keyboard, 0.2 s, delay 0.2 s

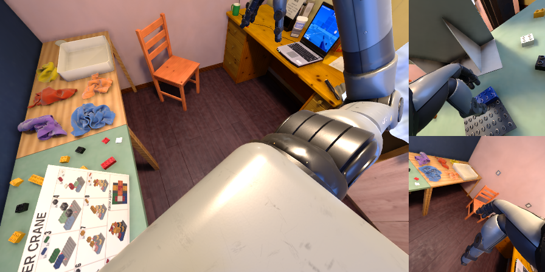R 166 210 487, 0 100 0, -66 0 75, 96, tips 17 -13 122, 29 106 123, 6 107 125, -18 107 121. L -559 679 -208, -2 100 -1, -80 -2 -60, 49, tips 16 -14 123, 26 -79 125, 6 -79 124, -13 -42 62. Base. Camera 737, 0 86 51, 100 0 0

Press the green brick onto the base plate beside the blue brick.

L> d29 r14 s27 z2
